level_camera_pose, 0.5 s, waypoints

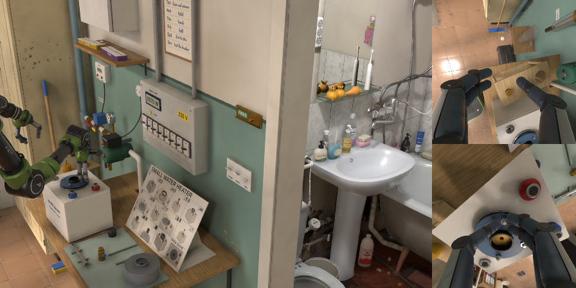R -564 969 1854, -1 100 0, 13 0 -99, 12, tips 0 -15 145, 12 14 146, -12 13 147. L -866 886 2089, 11 94 33, 91 -22 35, 42, tips 0 30 146, 12 -28 146, -12 -29 147. Base. Camera 1207, 0 40 92, 100 -1 0
R359742713499600500513500401012t500500500i500500500m500500500 L283721772511594533591478535042t500500500i500500500m500500500 B500500500

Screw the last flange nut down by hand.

R359743713500600500597500476005t500504500i500497500m500496500 Lt500500499
